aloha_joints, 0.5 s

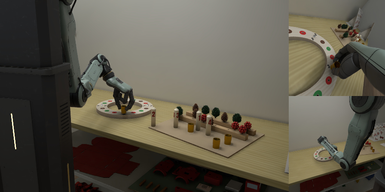R joints -6 9 101 -39 -109 82, 533 -75 57, 1 0 -100, 2 -100 0, 22, tips 20 36 148, 31 76 149, 8 77 150, -14 52 68. Torso joints 647. Base. Camera -813 -559 506, 93 26 -26, 27 -96 1
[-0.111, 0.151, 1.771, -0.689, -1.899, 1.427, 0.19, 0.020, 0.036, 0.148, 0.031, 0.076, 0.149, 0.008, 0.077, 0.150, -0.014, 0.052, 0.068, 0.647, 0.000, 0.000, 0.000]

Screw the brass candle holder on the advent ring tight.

[-0.078, 0.049, 1.901, -0.611, -1.698, 1.100, 0.24, 0.020, 0.032, 0.148, 0.031, 0.080, 0.150, 0.008, 0.081, 0.150, -0.014, 0.052, 0.068, 0.647, 0.000, 0.000, 0.000]
